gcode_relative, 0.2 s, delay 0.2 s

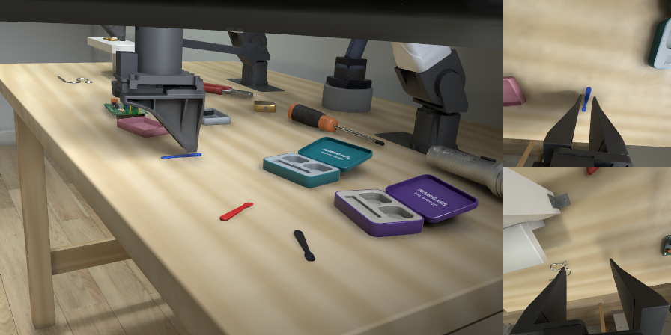R 397 -296 117, 1 -2 -100, 0 100 -2, 75. L 428 232 20, 2 1 -100, 2 100 1, 20. Camera 663 854 201, -44 -84 -31, -89 45 6

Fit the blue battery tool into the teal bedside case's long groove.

T2 G91 G1 X0.0 Y0.0 Z-0.4
